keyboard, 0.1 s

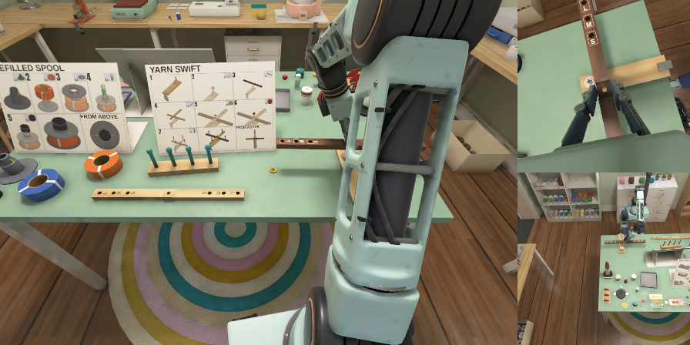R 280 472 569, 45 89 0, 0 -1 -100, 32. Base. Camera 597, 0 74 68, 100 0 0

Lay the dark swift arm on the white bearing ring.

> d3 w3 x12
